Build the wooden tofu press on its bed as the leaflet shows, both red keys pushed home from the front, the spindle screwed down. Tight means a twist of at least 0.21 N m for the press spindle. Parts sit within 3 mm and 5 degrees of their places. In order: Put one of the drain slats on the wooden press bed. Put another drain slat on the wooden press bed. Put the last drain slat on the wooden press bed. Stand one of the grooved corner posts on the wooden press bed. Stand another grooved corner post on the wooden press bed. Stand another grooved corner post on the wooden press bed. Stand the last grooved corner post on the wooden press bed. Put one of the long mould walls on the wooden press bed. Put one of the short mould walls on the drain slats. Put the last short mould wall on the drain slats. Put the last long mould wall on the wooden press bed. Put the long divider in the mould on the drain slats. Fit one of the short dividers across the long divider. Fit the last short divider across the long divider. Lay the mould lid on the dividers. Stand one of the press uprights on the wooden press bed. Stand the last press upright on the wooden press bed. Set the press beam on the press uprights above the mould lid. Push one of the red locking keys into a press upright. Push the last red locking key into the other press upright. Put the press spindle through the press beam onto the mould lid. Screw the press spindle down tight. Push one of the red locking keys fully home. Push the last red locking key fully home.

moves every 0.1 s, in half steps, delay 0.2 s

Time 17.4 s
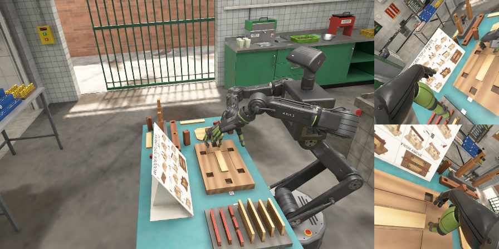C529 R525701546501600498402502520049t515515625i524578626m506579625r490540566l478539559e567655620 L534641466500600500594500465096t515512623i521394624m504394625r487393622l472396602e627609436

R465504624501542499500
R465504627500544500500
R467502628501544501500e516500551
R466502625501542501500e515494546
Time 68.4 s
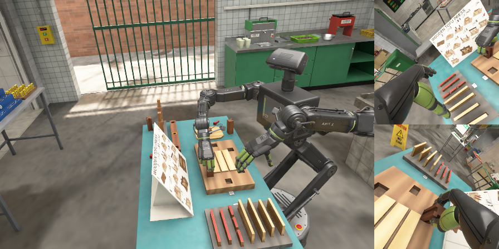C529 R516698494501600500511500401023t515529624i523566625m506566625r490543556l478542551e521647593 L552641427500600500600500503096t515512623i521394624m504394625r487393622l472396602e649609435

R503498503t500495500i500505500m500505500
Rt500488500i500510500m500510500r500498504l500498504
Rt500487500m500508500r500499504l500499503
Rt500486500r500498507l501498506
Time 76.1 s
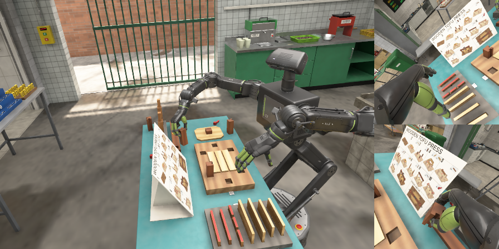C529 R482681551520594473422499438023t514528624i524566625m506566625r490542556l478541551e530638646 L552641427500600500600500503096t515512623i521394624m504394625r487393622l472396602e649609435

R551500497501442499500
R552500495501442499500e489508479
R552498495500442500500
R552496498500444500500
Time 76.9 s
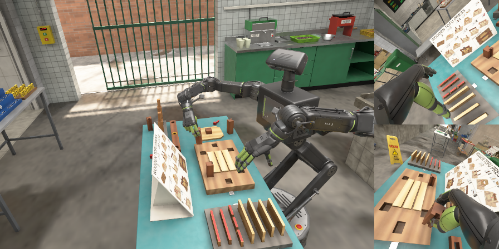C529 R505681550533594498495500400023t514528623i524566625m506566625r490542556l478541551e527643640 L552641428500600500600500503096t515512623i521394624m504394625r487393622l472396602e649609435

R554498497500442500500e486500461
R555498495500444500500e486500458
R556500497501444499500e488504457
R555496498501444499500e489500455
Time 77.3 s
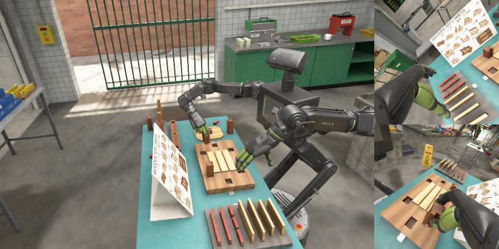C529 R514681550531594511532500405023t514528623i524566625m506566625r490542556l478541551e524644632 L552641427500600500600500503096t515512623i521394624m504394625r487393622l472396602e649608435

R555498498500444500500e489498453
R555496498500444500500
R555498498500444500500
R555498498501444499500
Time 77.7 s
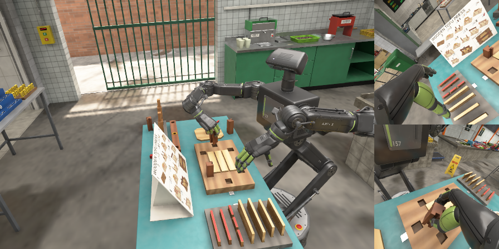C529 R528681549523594524572501431023t514528623i524566625m506566625r490542556l478541551e521644623 L552641427500600500600500503096t515512623i521394624m504394625r487393622l472396602e649609435

R556498497501444499500
R555498498500444500500e497498449
R557498499500444500500e498496448
R555496501500446500500e501494445
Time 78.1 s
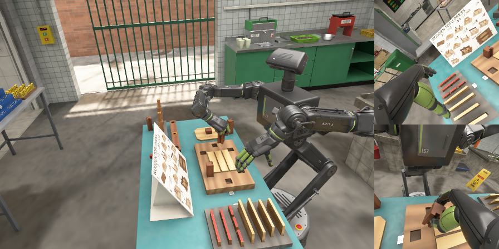C529 R539681549511594532594500466023t514528623i524566625m506566625r490542556l478541551e520645613 L552641427500600500600500503096t515512623i521394624m504394625r487393622l472396602e649609435

R551498500500450500500e501498450
R540512500500462500500e503494460
R527526503500474500500e503490473
R513530503501486499500e502500483
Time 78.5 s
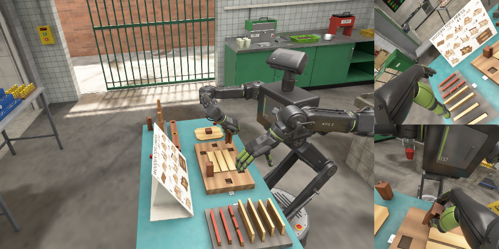C529 R548681548499594534600501501023t514528623i524566625m506566625r490542556l478541551e520644602 L552641427500600500600500503096t515512623i521394624m504394625r487393622l472396602e649609435

R504520501e501504490
R500514503
hold
hold
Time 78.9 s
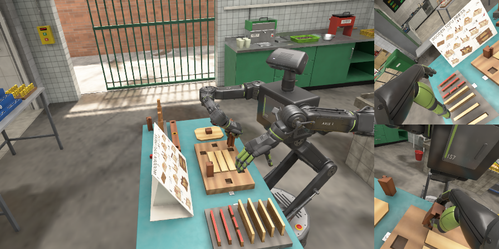C529 R552687548495594534599500514023t514528623i524566625m506566625r490542556l478541551e520644598 L552641427500600500600500503096t515512623i521394624m504394625r487393622l472396602e649608435

hold
Rt502518495r500501499
hold
hold
hold
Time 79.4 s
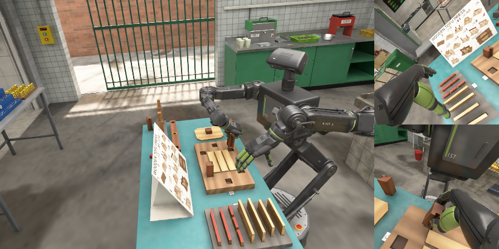C529 R552688548495594534599500514023t514528623i524566625m506566625r490542556l478542551e520644598 L552641427500600500600500503096t515512623i521394624m504394625r487393622l472396602e649608435

hold
R500500503494502498500
R500500503488502495500
R497500503487502494500
R497502503490502494500
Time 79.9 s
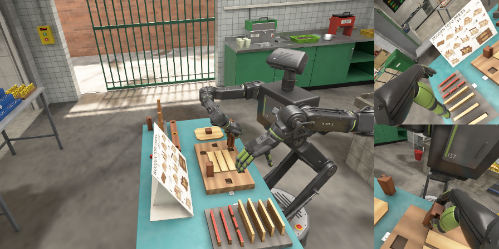C529 R552688548496594533599500513023t514528624i524565625m506566625r490543556l478542551e520644599 L552641427500600500600500503096t515512623i521394624m504394625r487393622l472396602e649608435

R497502503491500495500
R500500503493500496500
R500498503
R500498503499500499500
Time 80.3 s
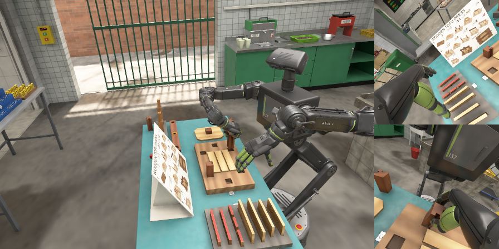C529 R551689548500597525599496512023t514528624i524565625m506566625r490543556l478542551e520646603 L552641427500600500600500503096t515512623i521394624m504394625r487393622l472396602e649608435

hold
hold
hold
Rt504518495
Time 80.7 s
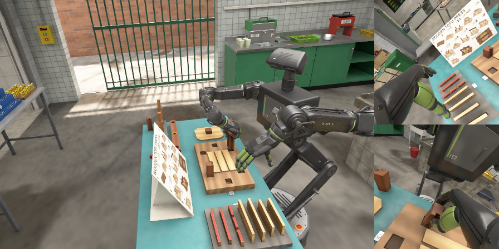C529 R551689548502597523599495512023t514528624i524565625m506566625r490543556l478542551e520647604 L552641427500600500600500503096t515512623i521394624m504394625r487393622l472396602e649608435

hold
hold
hold
R502510504
R502520504499502501500
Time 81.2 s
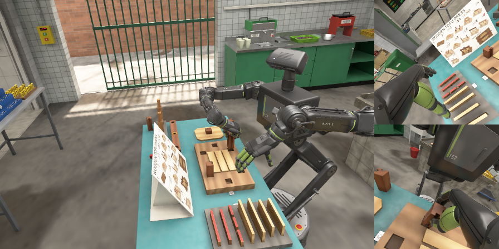C529 R551689548502597523599495512023t514528624i524565625m506565625r490543556l478542551e520647604 L552641427500600500600500503096t515512623i521394624m504394625r487393622l472396602e649608435

R502520504
R501514501
R501510501
R501506501
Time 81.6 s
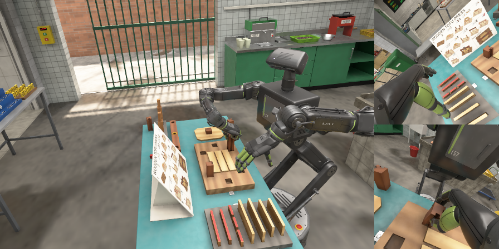C529 R551693548501597523599496511023t514528624i524565625m506565625r490543556l478542551e520649604 L552641427500600500600500503096t515512623i521394624m504394625r487393622l472396602e649608435

R500502503500500500500
hold
hold
R500510503
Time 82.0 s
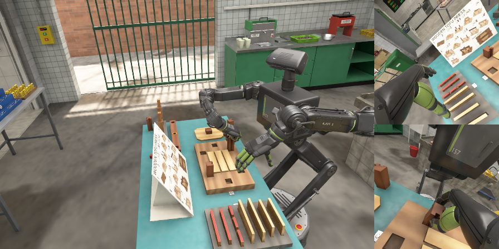C529 R551694548501597523599496511023t514528624i524565625m506565625r490543556l478542551e520650604 L552641427500600500600500503096t515512623i521394624m504394625r487393622l472396602e649608435

R501522501
R501522501
R502516504t503514497i499492498m500492497e500500497
R502508504t501505499i500497499m500497499e500498497
